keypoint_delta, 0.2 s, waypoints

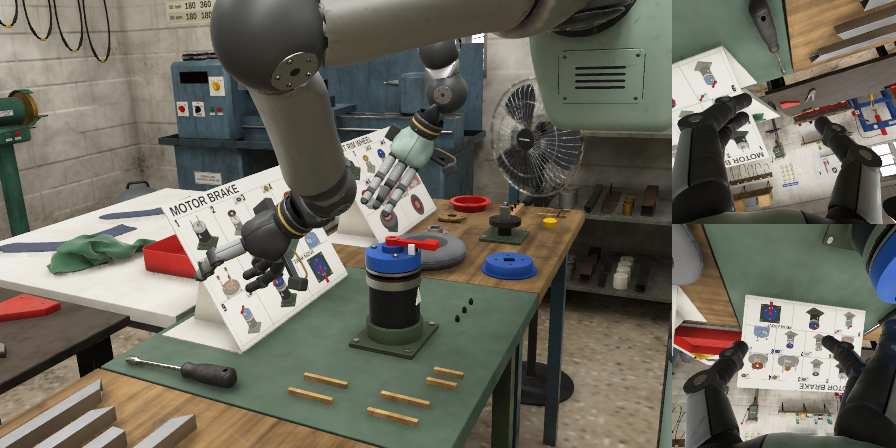R 83 303 1236, -50 84 22, -28 8 -96, 87, tips 0 -53 145, 23 102 129, 0 52 147, -23 100 131. L -185 342 923, -71 62 34, -61 -30 -73, 77, tips 0 46 145, 23 -44 147, 0 -49 147, -23 -78 145. Base. Camera 543, -1 28 96, 100 5 0

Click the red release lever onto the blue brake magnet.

R510518535479478514481490506t500498500i500500500m500501500r500503497 L500499501498499496504500503t500500500i500500500m500500500r500500500 B501500500
